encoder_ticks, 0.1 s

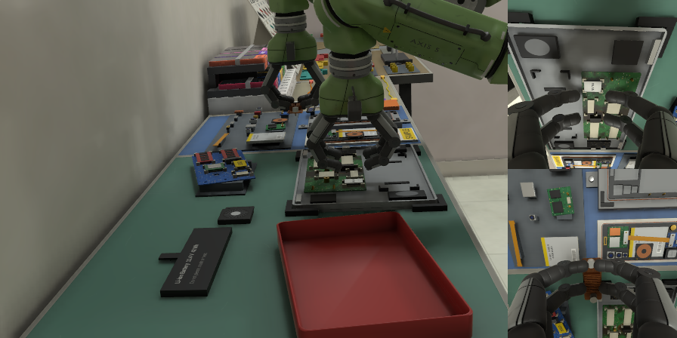R joints -7 -17 70 57 120 143 -50, 484 -163 76, 0 -6 -100, -100 1 0, 6, tips 18 -12 130, 18 10 130, -18 16 130, -18 -16 130. L joints -8 -28 49 93 134 144 -46, 389 108 38, 1 -18 -98, 100 -1 1, 32, tips 18 24 131, 18 -24 130, -18 -24 131, -18 24 131. Torso joints 703. Base. Camera 419 1044 324, 12 -95 -29, -99 -10 -8
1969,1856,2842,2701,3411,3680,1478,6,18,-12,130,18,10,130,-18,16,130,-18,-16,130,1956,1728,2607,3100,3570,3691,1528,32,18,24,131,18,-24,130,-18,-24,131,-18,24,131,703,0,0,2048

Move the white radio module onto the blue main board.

1968,1855,2843,2701,3411,3680,1478,0,18,3,119,17,-13,113,-19,-7,115,-19,8,114,1957,1725,2608,3099,3570,3692,1522,32,18,24,131,18,-25,130,-18,-24,131,-18,24,130,703,0,0,2048
